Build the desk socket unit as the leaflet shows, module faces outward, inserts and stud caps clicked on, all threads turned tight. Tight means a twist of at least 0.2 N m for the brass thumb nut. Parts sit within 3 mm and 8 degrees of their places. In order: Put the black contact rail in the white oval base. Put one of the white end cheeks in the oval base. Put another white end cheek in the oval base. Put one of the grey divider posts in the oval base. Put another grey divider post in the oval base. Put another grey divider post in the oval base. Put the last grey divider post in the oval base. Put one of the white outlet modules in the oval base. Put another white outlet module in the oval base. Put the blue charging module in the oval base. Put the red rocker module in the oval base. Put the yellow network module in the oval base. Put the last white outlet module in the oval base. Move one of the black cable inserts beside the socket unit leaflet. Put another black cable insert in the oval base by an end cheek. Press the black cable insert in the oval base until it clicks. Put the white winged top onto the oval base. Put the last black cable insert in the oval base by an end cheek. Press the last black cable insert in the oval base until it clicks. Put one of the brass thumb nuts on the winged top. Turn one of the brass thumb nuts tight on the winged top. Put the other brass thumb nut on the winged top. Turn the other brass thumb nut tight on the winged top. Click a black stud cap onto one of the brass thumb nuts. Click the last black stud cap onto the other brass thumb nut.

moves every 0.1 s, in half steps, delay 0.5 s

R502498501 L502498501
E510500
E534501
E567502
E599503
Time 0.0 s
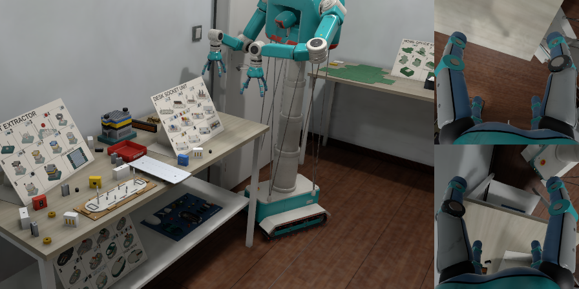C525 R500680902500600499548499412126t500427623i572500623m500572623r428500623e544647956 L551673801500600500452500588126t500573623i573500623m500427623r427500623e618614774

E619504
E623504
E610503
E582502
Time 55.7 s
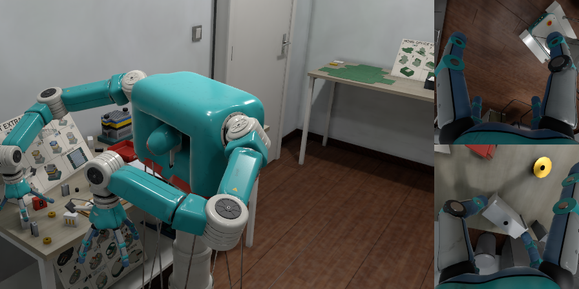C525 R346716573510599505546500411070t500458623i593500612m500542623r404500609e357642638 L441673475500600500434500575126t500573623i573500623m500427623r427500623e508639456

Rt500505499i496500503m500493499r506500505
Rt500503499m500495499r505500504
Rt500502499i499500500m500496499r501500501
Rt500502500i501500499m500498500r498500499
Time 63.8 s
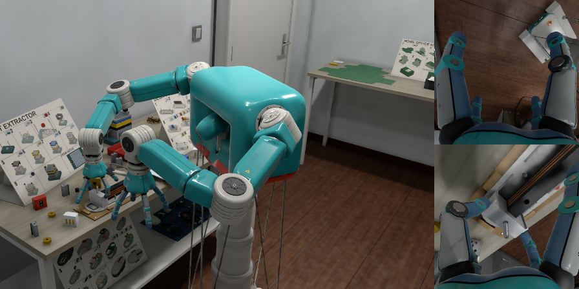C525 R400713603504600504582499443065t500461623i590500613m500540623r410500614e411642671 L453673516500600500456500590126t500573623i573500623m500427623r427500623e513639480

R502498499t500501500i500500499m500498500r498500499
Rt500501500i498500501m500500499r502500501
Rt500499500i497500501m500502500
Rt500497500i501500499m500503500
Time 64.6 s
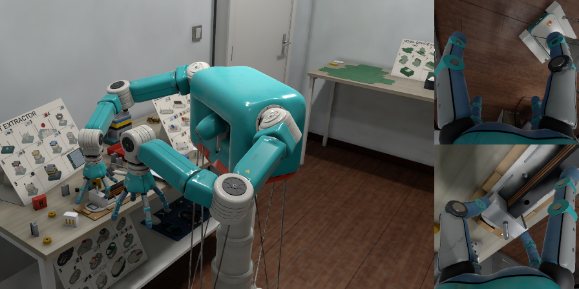C525 R400713603504600504582499443066t500461623i585500617m500540623r412500615e411643671 L453673516500600500456500590126t500573623i573500623m500427623r427500623e513639480

Ri508500494r493500494
hold
R501492502r496500497
R501482502
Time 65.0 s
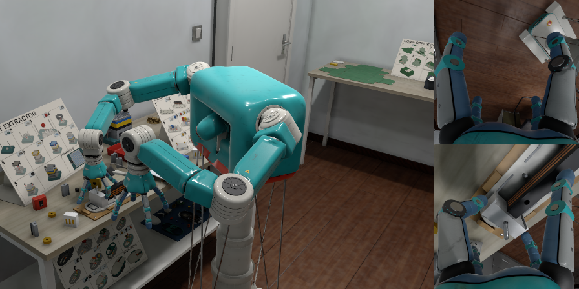C525 R400713603504600504582499443074t500457623i583500619m500544623r415500617e411643671 L453673516500600500456500590126t500573623i573500623m500427623r427500623e513639480

R500468500i504500497
R502454499r497500497
R502444501r497500497
R502442501i503500497r497500497
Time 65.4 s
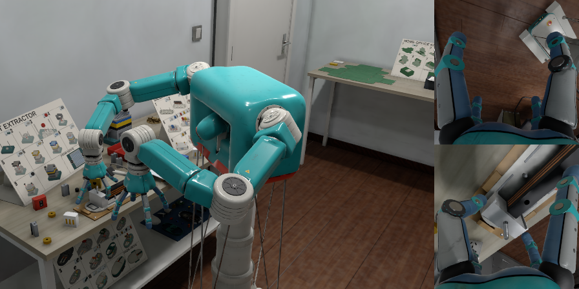C525 R400713603504600504582499443075t500456623i589500615m500544623r411500614e411643671 L453673516500600500456500590126t500573623i573500623m500427623r427500623e513639480

R502456501i503500497
R502478499i503500497r497500497
hold
Ri503500497
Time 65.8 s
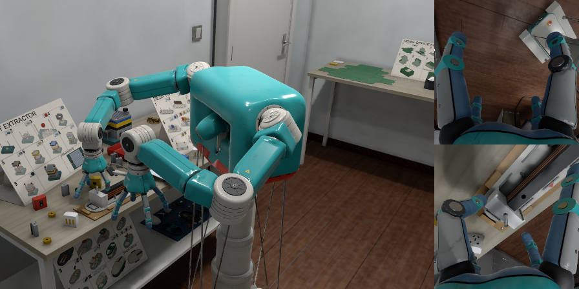C525 R400705603504600504582499443075t500456623i592500613m500544623r408500612e410640671 L453673516500600500456500590126t500573623i573500623m500427623r427500623e513639480

hold
hold
hold
R502498501
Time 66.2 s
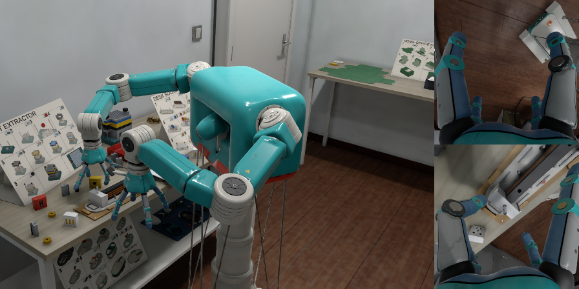C525 R400698603504600504582499443075t500456623i592500613m500544623r408500613e409635672 L453673516500600500456500590126t500573623i573500623m500427623r427500623e513639480

hold
hold
hold
R481488512497500503500t500508500i505500495m500492500r495500495
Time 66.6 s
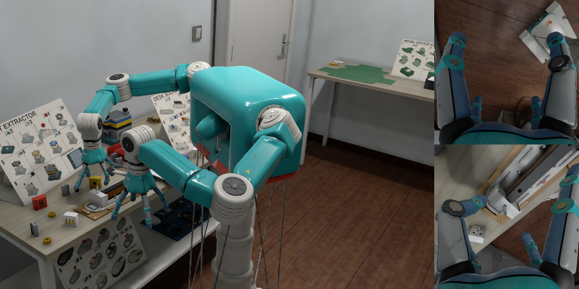C525 R400698603504600504582499443075t500456623i591500613m500544623r409500613e409636672 L453673516500600500456500590126t500573623i573500623m500427623r427500623e513639480

R457480525492500507500t500512500m500488500
R432472538488500510500t500512500m500488500
R414472548484502511500t500503499m500495499r496500496
R403486553482502511500t500508498i502500498m500488497r498500498
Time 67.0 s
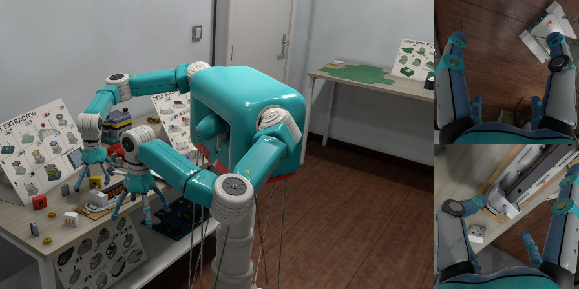C525 R400698603504600504582499443075t500456623i591500613m500544623r409500613e409636672 L453673516500600500456500590126t500573623i573500623m500427623r427500623e513639480

R401506554483502513500t500503499i504500496m500497499r496500496
R406526550485502513500t500508498i503500498m500491498r497500498
R419540544486502510500t500498501i505500496m500503502r495500496e506516521
R450546529i503500497r497500497
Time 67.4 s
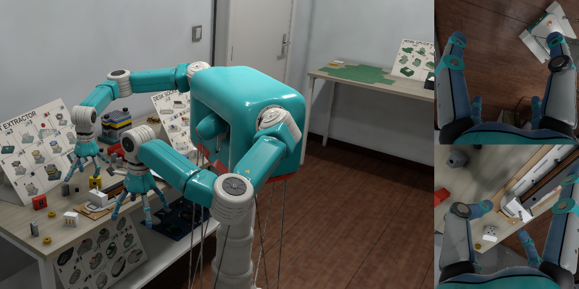C525 R389694609499600498582500443053t500467623i592500612m500534623r408500612e409633678 L453673516500600500456500590126t500573623i573500623m500427623r427500623e513639480

R481544512497500503500i503500498r498500498
R498526501499500502500r498500498
hold
hold
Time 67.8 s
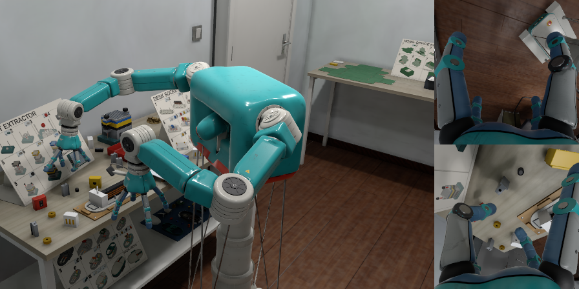C525 R368698620490598486581500441040t500473622i593500612m500526621r407500612e410634688 L453673516500600500456500590126t500573623i573500623m500427623r427500623e513639480

hold
R507522496t500504500m500495500r498500498
R510546491t500505500
R508546493m500494500
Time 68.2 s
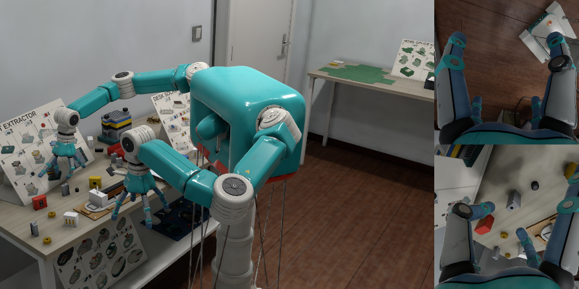C525 R363705622488598483581500441048t500469623i596500609m500530623r406500611e411638689 L453673516500600500456500590126t500573623i573500623m500427623r427500623e513639480

R504532499t500505500m500494500
R501522502500498500500t500505500m500494500
R502516501t500505500m500494500
R502508499500500500500t500505500m500494500
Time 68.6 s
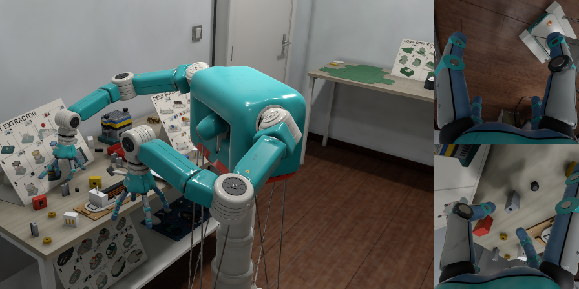C525 R364709622488598483581500441044t500471623i595500610m500529623r405500610e411639689 L453673516500600500456500590126t500573623i573500623m500427623r427500623e513639480

Rt500505500m500494499
Rt500505500m500494499
Rt500505500m500494500
R502498501t500505500
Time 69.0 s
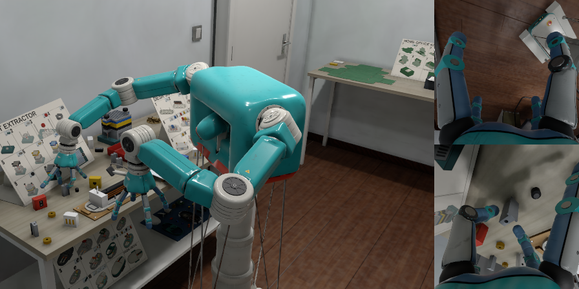C525 R364716621488598483581500442031t500477623i595500610m500522624r406500610e412644686 L453673516500600500456500590126t500573623i573500623m500427623r427500623e513639480

Rt500505500m500495500
Rt500505500m500494500
Rt500505500m500494500
Rt500502499m500496498
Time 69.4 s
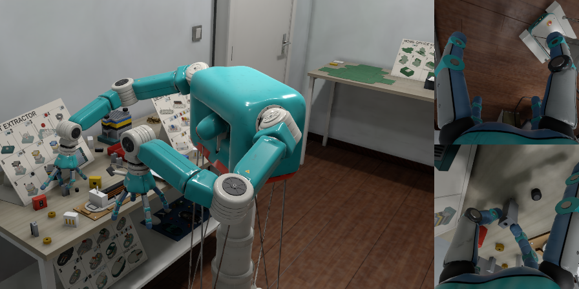C525 R364717621488598483581500442019t500483623i595500610m500515623r406500610e412644686 L453673516500600500456500590126t500573623i573500623m500427623r427500623e513639480

Rt500506496i499500500m500490494r499500499
Rt500510493i497500503m500485489r502500502
Rt500512493i495500504m500484490r505500504
R502492499i495500504r506500505
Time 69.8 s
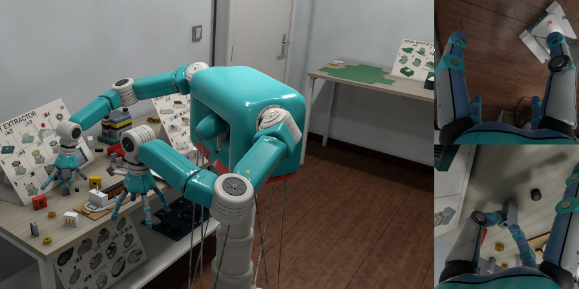C525 R364717621488598483581500441009t500488624i595500610m500511624r406500610e412645686 L453673516500600500456500590126t500573623i573500623m500427623r427500623e513639480

R500474500i495500504r506500504
R500450500500506500500i495500503r505500503
R502422501501524498500r504500503
R506402498503542495500i498500501r506500503
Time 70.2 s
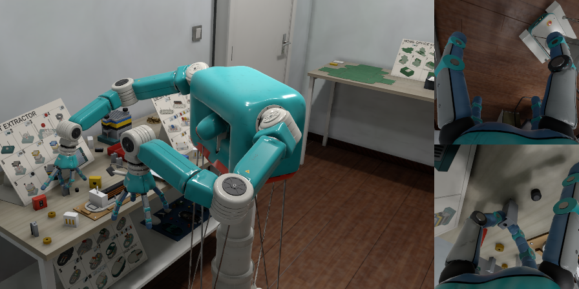C525 R364717621488598483581500442007t500489623i592500612m500509623r407500612e412645686 L453673516500600500456500590126t500573623i573500623m500427623r427500623e513639480

R518408497503558495500i495500503r505500503
R538428493503566497500i494500503r503500501e495462506
R566458489503570497500r503500502e497474505
R590482486502572499500
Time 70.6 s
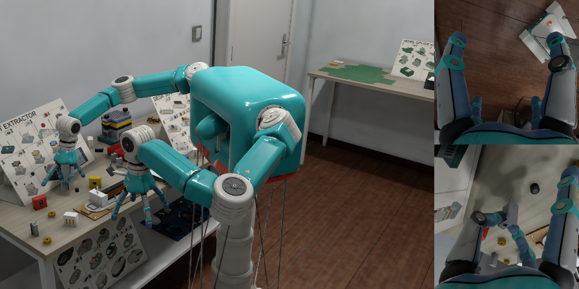C525 R364711621488598484579500438007t500489623i586500617m500509623r414500617e412642687 L453673516500600500456500590126t500573623i573500623m500427623r427500623e513639480

R604496484502572501500i496500502r504500502
R605496482501572502500r501500500
R605498482501574502500
R605498482501572502500r501500500
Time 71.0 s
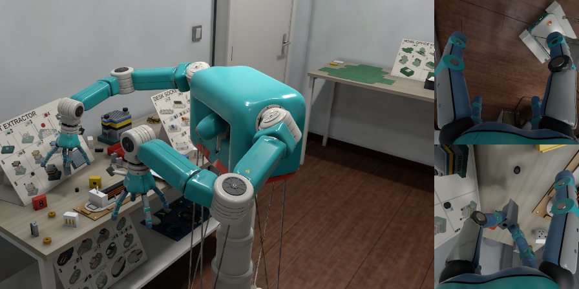C525 R370693620485599492545499411007t500489623i580500620m500509623r419500619e410633689 L453673516500600500456500590126t500573623i573500623m500427623r427500623e513639480

R605500482501570504500
R597506484500564506500r503500501
R564522490499544504500
R528536496501522502500
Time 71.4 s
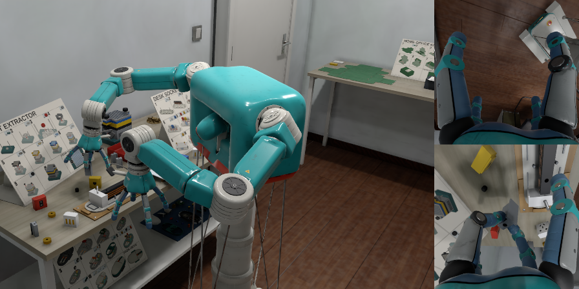C525 R392693617483598502493501400007t500489623i576500622m500509623r422500621e410633688 L453673516500600500456500590126t500573623i573500623m500427623r427500623e513639480

R506528500
R502508501499502498500
hold
hold
